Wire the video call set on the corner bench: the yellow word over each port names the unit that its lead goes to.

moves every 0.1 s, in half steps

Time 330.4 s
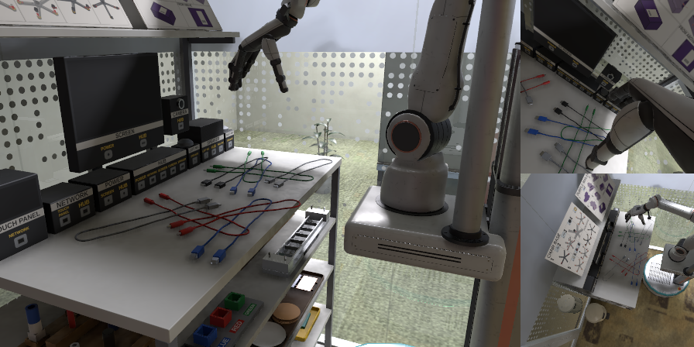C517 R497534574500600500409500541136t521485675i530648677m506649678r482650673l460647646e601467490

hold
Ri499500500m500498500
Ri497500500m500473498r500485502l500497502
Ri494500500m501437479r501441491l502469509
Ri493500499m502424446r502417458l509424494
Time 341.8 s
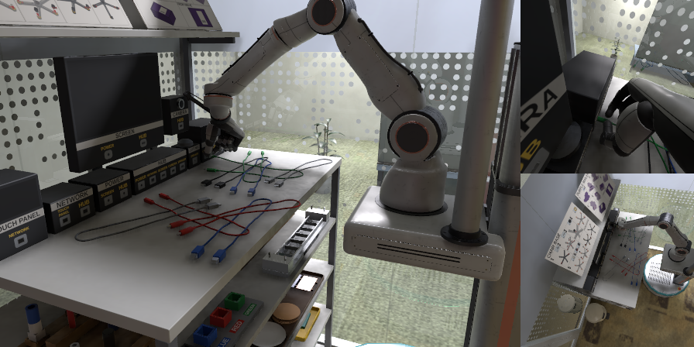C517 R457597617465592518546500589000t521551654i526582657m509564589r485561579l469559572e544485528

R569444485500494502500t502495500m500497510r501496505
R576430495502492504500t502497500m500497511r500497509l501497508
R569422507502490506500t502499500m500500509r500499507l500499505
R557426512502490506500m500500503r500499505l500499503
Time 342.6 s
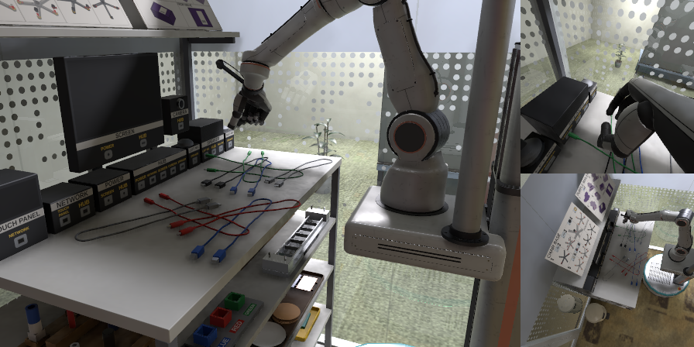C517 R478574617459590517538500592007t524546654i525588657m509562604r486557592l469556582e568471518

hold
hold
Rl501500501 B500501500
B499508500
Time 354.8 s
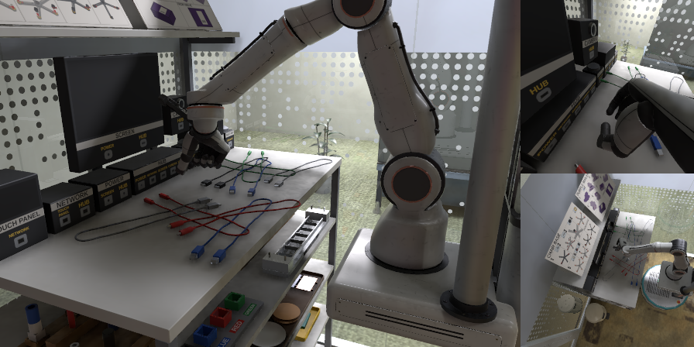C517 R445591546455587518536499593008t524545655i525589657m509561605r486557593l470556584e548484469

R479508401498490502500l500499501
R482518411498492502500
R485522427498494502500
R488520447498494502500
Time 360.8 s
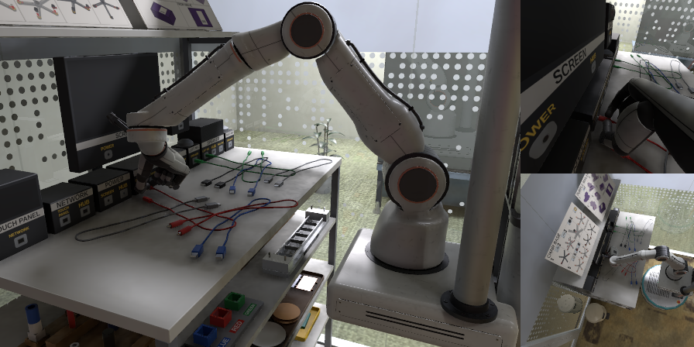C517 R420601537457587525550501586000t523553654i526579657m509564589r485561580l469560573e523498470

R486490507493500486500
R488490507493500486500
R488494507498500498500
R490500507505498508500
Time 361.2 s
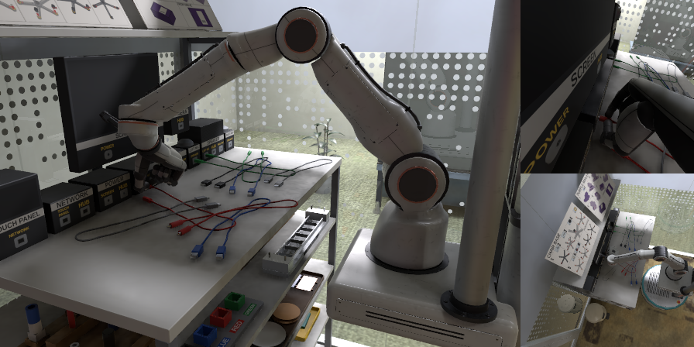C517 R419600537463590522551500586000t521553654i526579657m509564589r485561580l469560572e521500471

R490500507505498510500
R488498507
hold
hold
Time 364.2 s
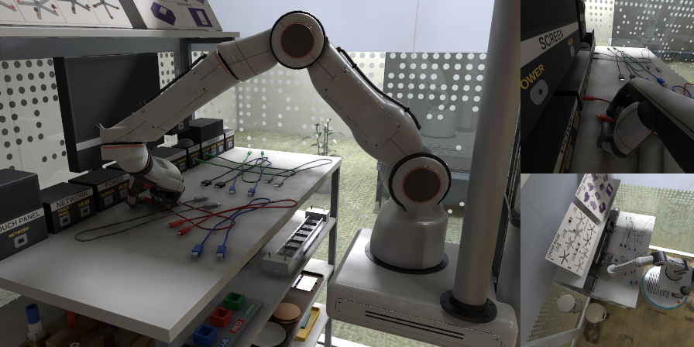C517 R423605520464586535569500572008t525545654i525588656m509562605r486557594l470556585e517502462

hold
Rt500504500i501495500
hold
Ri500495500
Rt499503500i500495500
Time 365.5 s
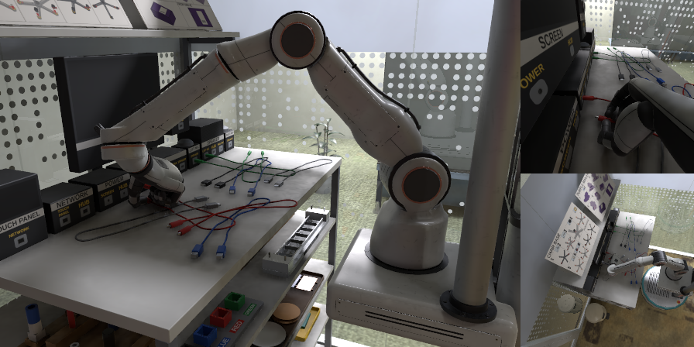C517 R423605520464586535569500572000t526551654i527578656m509562600r486557590l470556580e517502462

R500462500500494500500t500512495i501489495r500501496
R498456498500480500500t501508497i501493497m500500496r500501496l500501497
R490462499500470500500t501506498i501495498m500500496r500501496l500501497
R480478497500466500500t501507497i501494497m500500496r500501496l500501497
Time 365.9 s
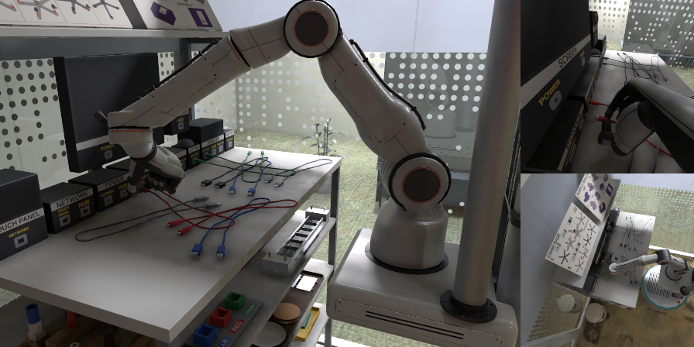C517 R421596519459587529557500582000t525551654i526578657m509562594r486557584l469558576e523497462

R476500496500470500500t501508496i501493496m500500496r500501496l500501497
R478518500500482500500t501510495i501491495m500501497r500501497l500501497
R484522501500490502500t501511494i502490494r500502498l500501498
Rt502510495i502491495m500502498
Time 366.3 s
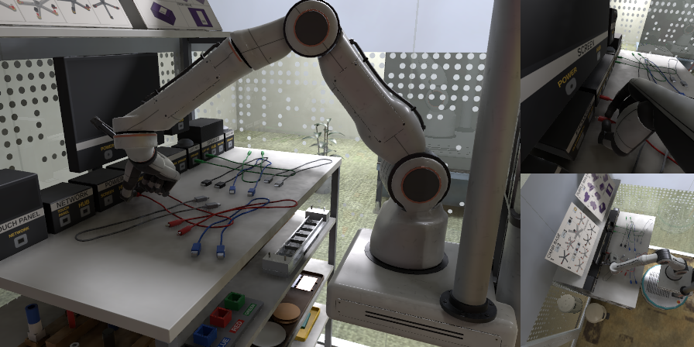C517 R416600519456587523546500589000t525551654i526578656m510563590r486559580l469559572e523497463

Rt502511495i502490495r499502499
Rt502510495i502491495r499502499
Rt501506498i501495498
R500500502
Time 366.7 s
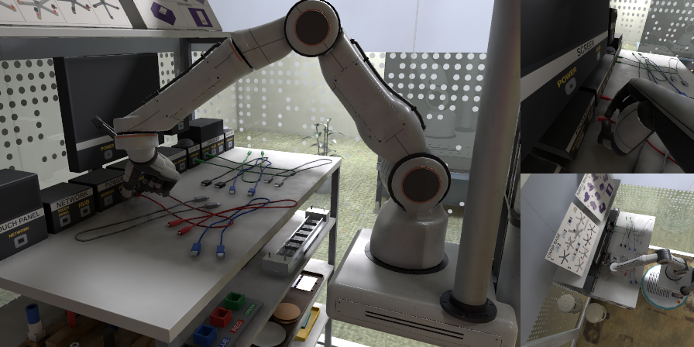C517 R416600519455586523546500589000t525551654i527578656m510564589r486561579l469559572e524497463

R496502506498498498500
R495504510
R495502510500498498500
R494500506
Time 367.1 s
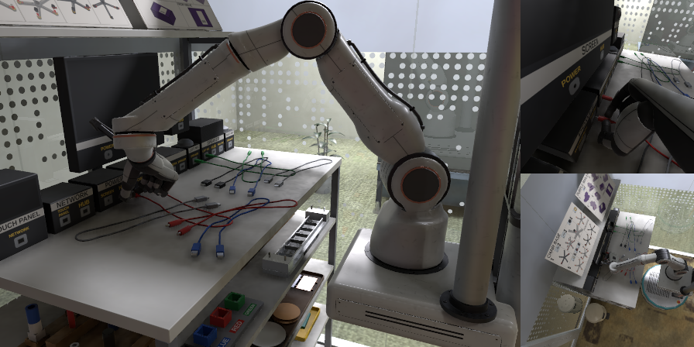C517 R415601520456587522544500590000t525551654i527578657m510564589r486561579l469559572e522498464

R492498505500500500500
R492498505
Rt501508497i501493497
Rt501509496i501492496
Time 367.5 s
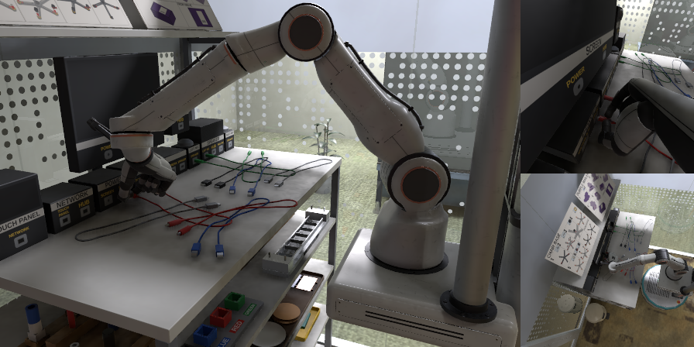C517 R413601521456587522544500590000t525551654i526578657m510564589r486561579l469559572e521499464

Rt502511495i502490495
Rt502512494i502489494
Rt503517492i503484491m500500501l501500501
R496496502500506500500t505526485i505476484r500500501
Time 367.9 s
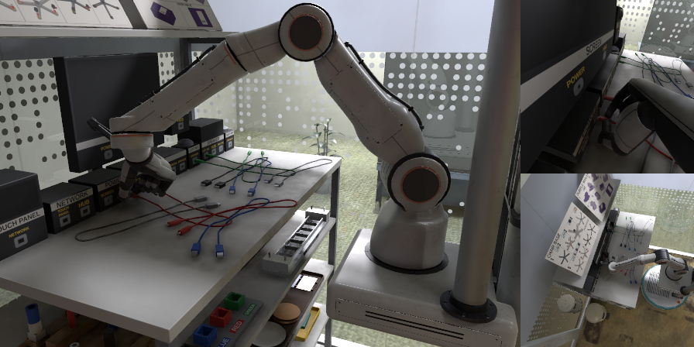C517 R413601521456587522545500589000t524552654i526578657m510564589r486561580l469560572e521499464

R492496503500510502500t505529483i506474482
R490500503503510510500i506473481r500500499
R490500505505508512500l500500499
R490494507500506502500
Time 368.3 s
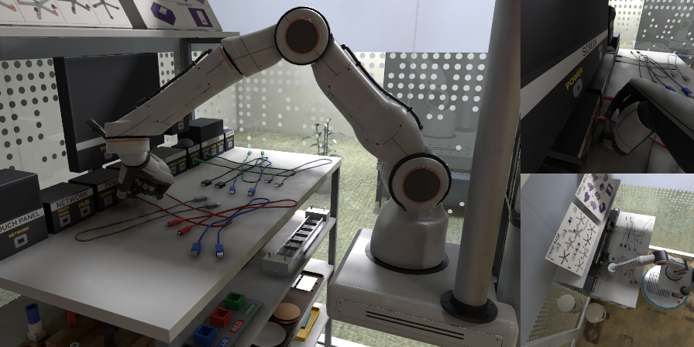C517 R412601521454585527551500586000t523552654i526578657m510564590r486561580l469560572e519500463

R491492509495502488500m500500499
R491490509493500484500
R491492509495500488500
R491496509500500500500
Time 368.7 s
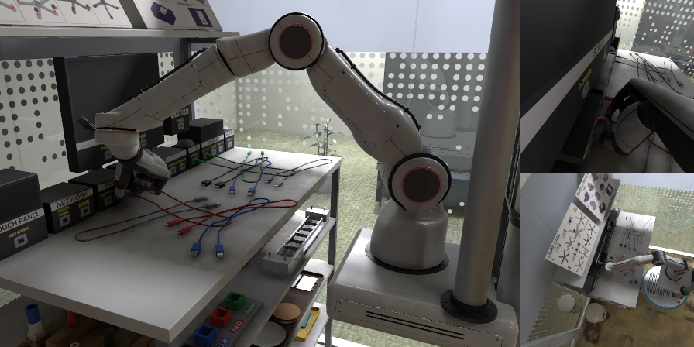C517 R412600521462589524551499586000t522552654i526578657m510564589r486561579l468560572e516503464

R491500509503500510500
hold
R494498506502500504500
hold
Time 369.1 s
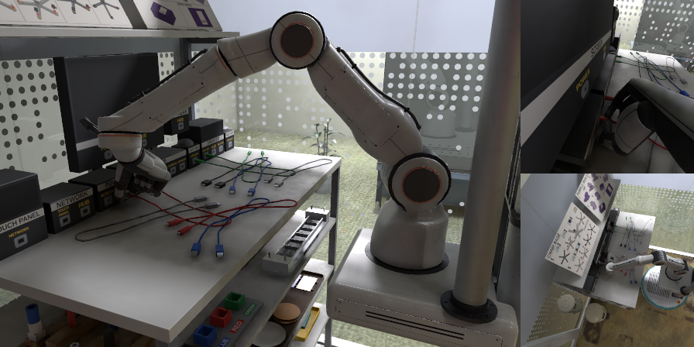C517 R411601521458587525551500586000t523552654i526578657m510564589r486561579l468560572e517502464

hold
R498498504t504519490i504481488
R502498502t501505498i501495498
Rt500499500i500501500
R502496500t500498500i500502500
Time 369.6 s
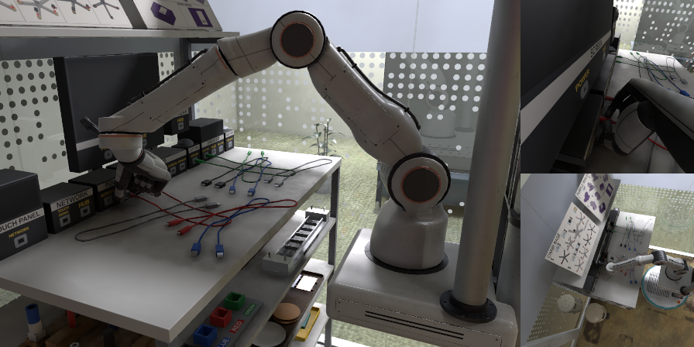C517 R411600521458587526551500586000t522552654i526578657m510564589r486561579l468560572e517502464

R510482497t500498500i499503500
R524466494t500497500
R550456495500502500500t501494500i499508500m500499504r500499502l500499502
R570458503498506500500t501496500m500499508r501495505l502496504
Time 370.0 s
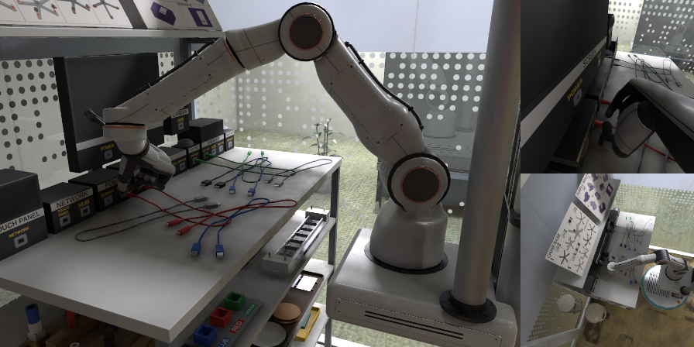C517 R416595520458587526552500586004t522548654i525583657m510564589r486560580l468559572e523497463

R575466537498510500500t501498500m499499508r500497509l501498506
R569478573500514500500t501500500m499500509r500499505l501497505
R564490592500514498500m499500508r500500503l501499507
R567496594500516498500m500498506r500500503
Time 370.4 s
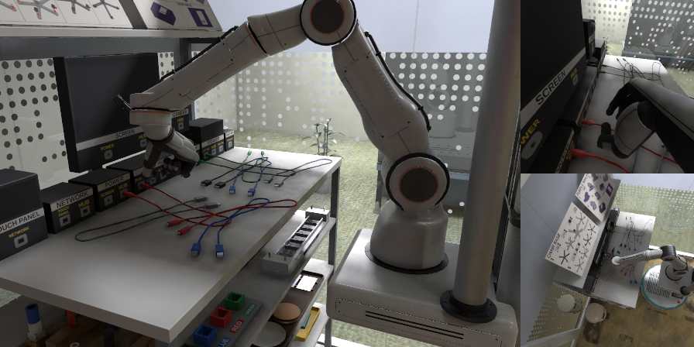C517 R431590533460587528559500581009t524545654i525588657m509562601r486557587l469555580e532491467

R569498593500518500500i500499499m500500503l500501504
R567498594502518500500m500500502r500500503l500500502
R565498594502518500500r500500503l500500502
R566498592502518500500r500500503
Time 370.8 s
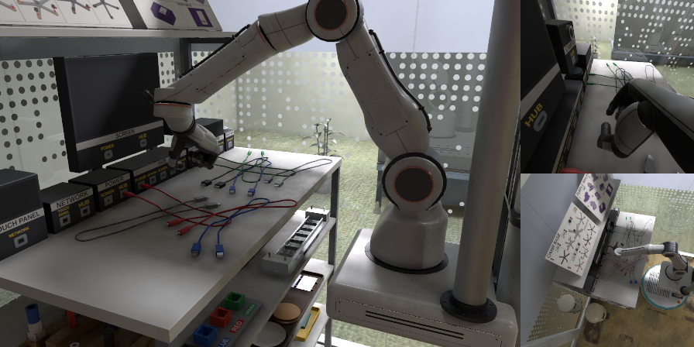C517 R445590553464587533568501573008t524545654i525588657m509562604r486557591l469555584e536490473

R566498592502520500500m500500501r500500503
R566498592502520500500
R565500594502520498500
R564498592502520498500
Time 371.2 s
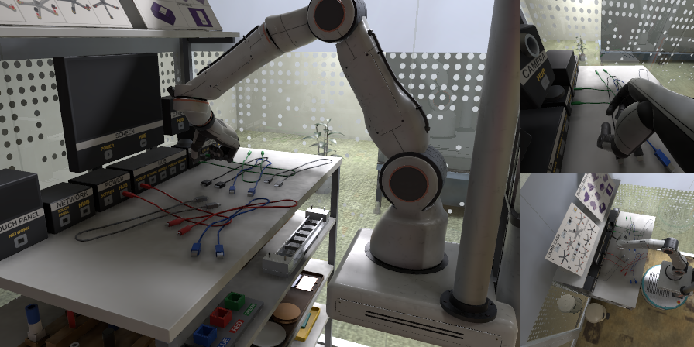C517 R460590573469587538578501563008t524545654i525588657m509561605r486557594l469555585e538491479

R564498592502520500500
R564498592502520500500
R564500592502520500500
R564498590502518500500
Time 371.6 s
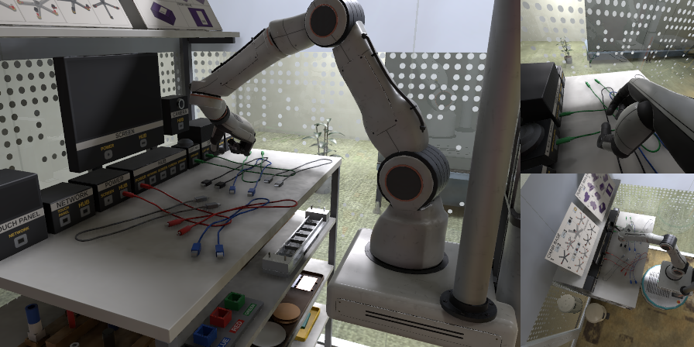C517 R474590593474587542586501552008t524545654i525588657m509561605r486557594l469555585e538493488

R566498592502518500500
R565496594504518500500
R564500592504516500500
R562502590502514500500
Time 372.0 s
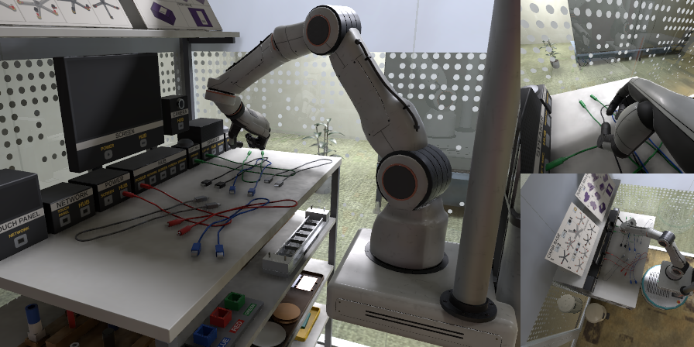C517 R486590611479587545591500541008t524545654i525588657m509561605r486557594l469555585e538498497

R560510586502514500500
R556520580502512500500
R544528563502508500500
R533524544504506500500
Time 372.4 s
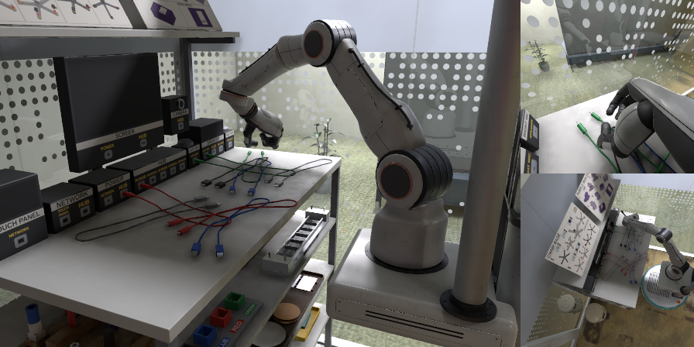C517 R500594631484587546595501533008t524545654i525588657m509561605r486557594l469555585e538505508

R515514521
hold
hold
R500498496500500500500
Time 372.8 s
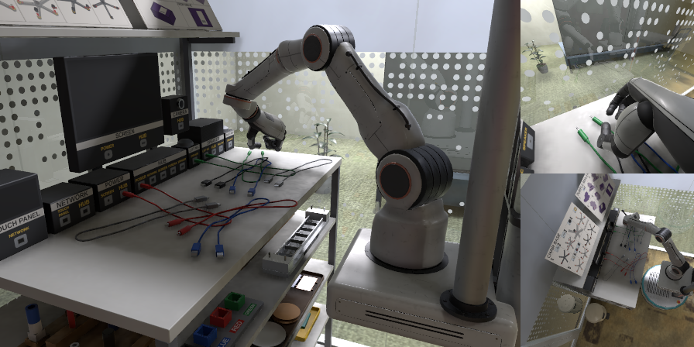C517 R502596634484586548595500531008t524545654i525588657m509561605r486557594l469555585e538506510

hold
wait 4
R500496496
hold
hold
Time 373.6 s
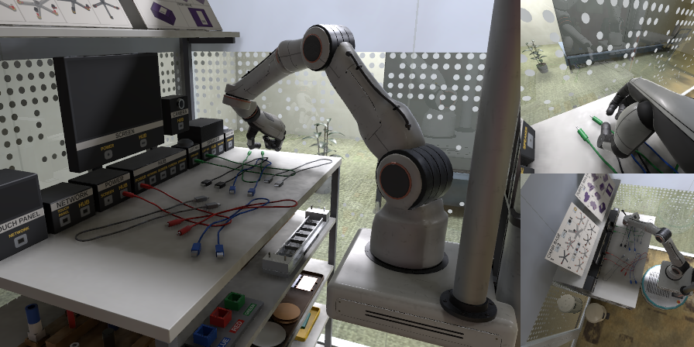C517 R502596634484587547595500531008t524545654i525588657m509561605r486557594l469555585e538506510

hold
R497508514
R494518528500502500500
R496530528
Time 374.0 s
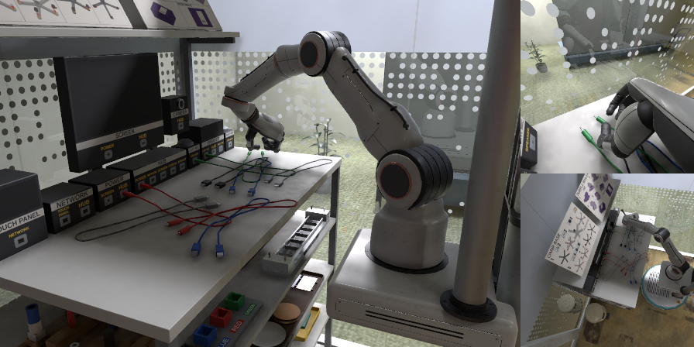C517 R501599638485587547595500530008t524545654i525588657m509561605r486557594l469555585e537510513

R497532516
R500530506
R500522500
R502510498
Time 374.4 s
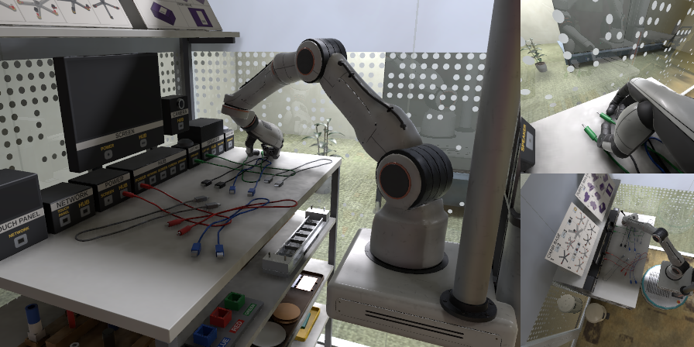C517 R501605639485587548595500530007t524546654i525588656m509561605r486557594l469555585e535514516

hold
Rt500500501
hold
Rt500502501i500498501
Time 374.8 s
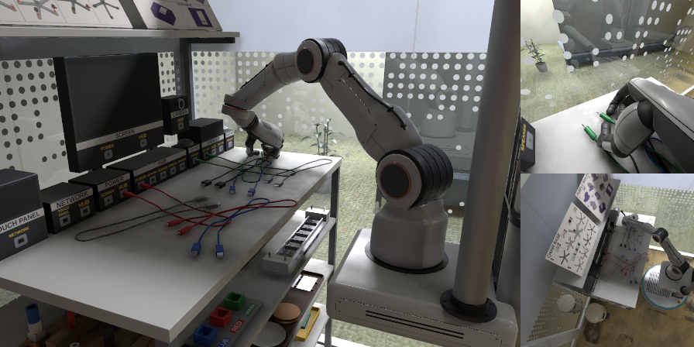C517 R501605639485587548595500530007t525546654i525588656m509561605r486557594l469555585e535514516

Rt500504501i500496501
Ri501495500
R502504498t500504500i501495500
Rt499503500i500495500
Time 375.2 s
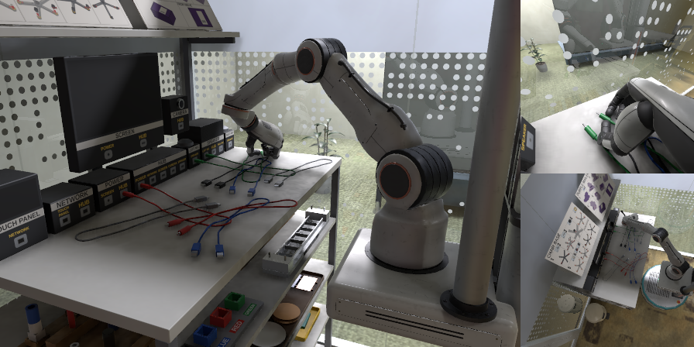C517 R501605639484587548595500530001t525550655i526582657m509561605r486557594l469555585e535514515

Ri500495500
Rt499499500i500499500
Rt500505497i501494497m500500498r500501498l501500498
Rt501511495i502489494m500500495r500500496l501501496
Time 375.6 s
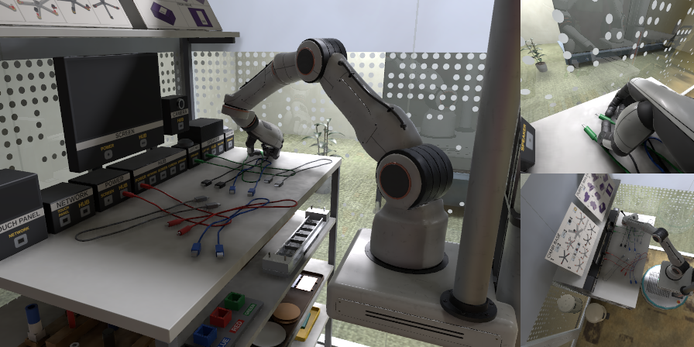C517 R501605639485587548595500530000t525551654i526579656m509561604r486557593l470555584e535514516

Rt501515493i503486492r500500496
R502498498m500500495r500500496l501501496
R502486498i502487493m500500496r499500496l501501496
R502468498m500500496r499500496
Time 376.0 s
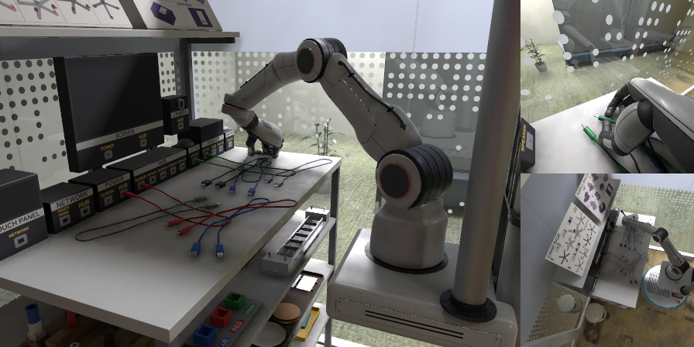C517 R501604639485587547595500530000t524553653i526578656m509561597r486557587l470557578e535514515

R496454502500488500500t502509496i501491495m500500496r500501496l500501497
R492450507500476500500t501505498i501495498m500500496r500501496l500500497
R489462513500468500500t501506498m500500496r500501496l500501497
R483474517500464500500t501505498m500501496r500501496l500501497
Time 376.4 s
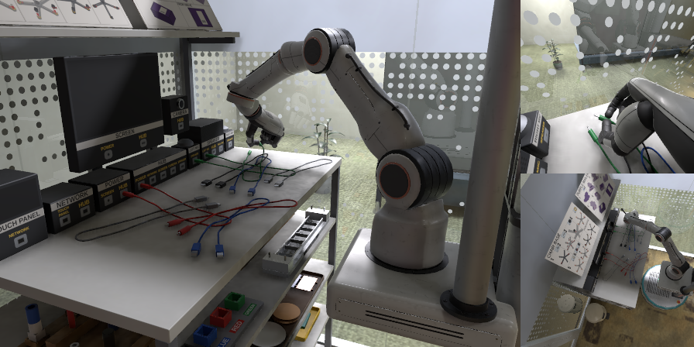C517 R499596641478587545590500544000t525552654i526578656m509562593r486558583l470558575e539508513

R479486519500464502500t501507497i501493496
R477490522502464502500t501508496i501492495m500502498r499502498l500501498
R477496522502464502500t502510495i502491495
R479498521500464502500t502511494i502489494m500501499r499502499
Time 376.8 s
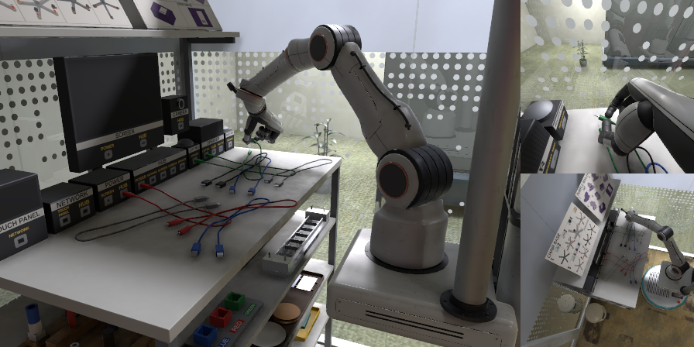C517 R493594646466587536573500569000t525552654i526578656m509564590r486560580l469559572e543506513

R479498521500464502500t502513494i503488493r500502499
R477496522500464502500i503487493
R477500522500464502500t502515493
R477504522502464502500i501486492
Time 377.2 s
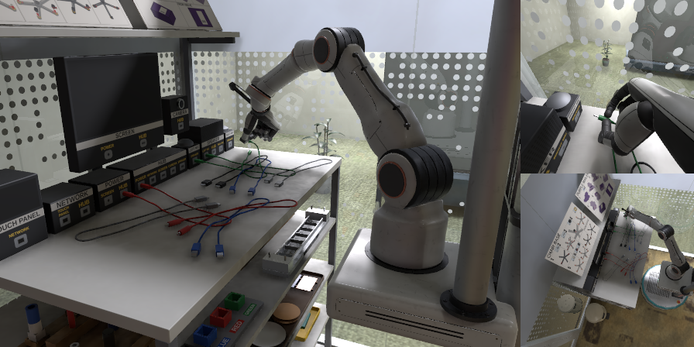C517 R487595651458587525552501586000t525553654i528578657m509564589r486561579l469559572e545508516

R475510522502464502500
R471514522502466502500
R473520518502476502500
R477522514502486502500
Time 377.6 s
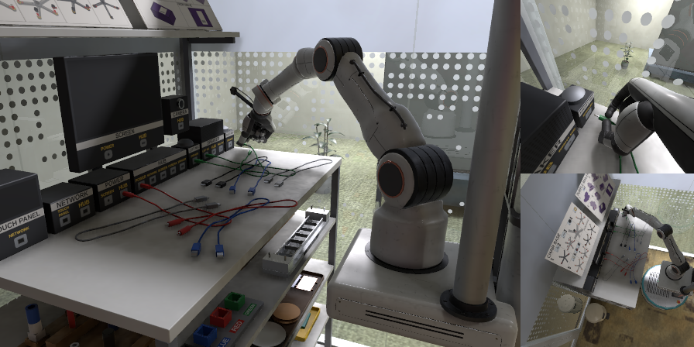C517 R481599655453587516532500595000t525553654i526578656m509564589r486561579l469559572e546513522

R486514505
R496504500
Rt502513493i502488493
Rt502509496i502492496m500500499
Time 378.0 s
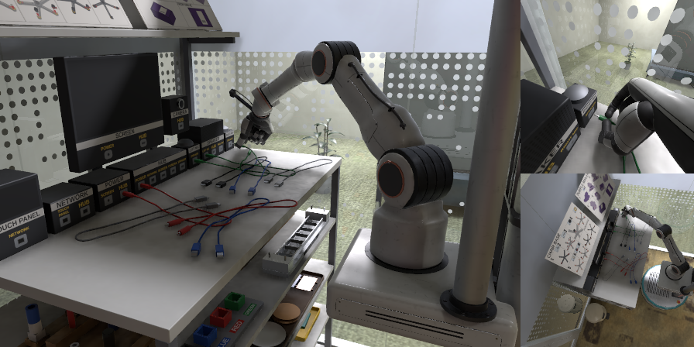C517 R480600656453587516531500595000t525553654i526578656m509564589r486561579l469559572e545515523

R500498498498502498500t501507497i501494497
R496500502493508488500
R490500507491514479500
R488498505493512482500t501508496i501492496m500500501
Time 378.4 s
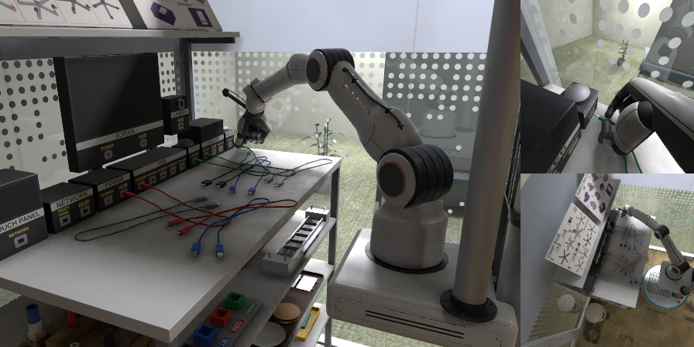C517 R479601656460591514536501593000t525552655i526578657m509564588r486561579l469559572e542520525

R490496503t502510495i502491495
R490494501t502512494i502490494
R488494503t502510495i502491495
Rt501507496i501494497m500500499
